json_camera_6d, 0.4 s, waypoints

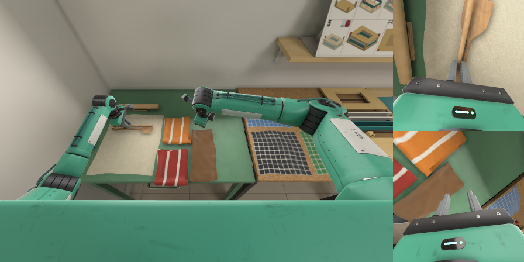R 41 -47 730, 8 29 95, 40 -89 24, 44. L -392 -36 864, 11 43 90, 1 90 -44, 10. Base. Head 0 55. Camera 1506, 0 -57 -82
{"right": {"position": [0.041, -0.047, 0.730], "rotation": [-0.913, -0.362, 0.190, 0.401, -0.885, 0.236], "gripper": 0.044}, "left": {"position": [-0.392, -0.036, 0.864], "rotation": [0.994, -0.052, -0.094, 0.005, 0.900, -0.436], "gripper": 0.010}, "base": [0.000, 0.000, 0.000], "head": [0.000, 0.961]}

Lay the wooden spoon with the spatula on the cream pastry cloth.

{"right": {"position": [0.041, -0.047, 0.730], "rotation": [-0.913, -0.362, 0.190, 0.401, -0.885, 0.236], "gripper": 0.044}, "left": {"position": [-0.392, -0.034, 0.869], "rotation": [0.994, -0.046, -0.099, -0.003, 0.896, -0.445], "gripper": 0.007}, "base": [0.000, 0.000, 0.000], "head": [0.000, 0.961]}
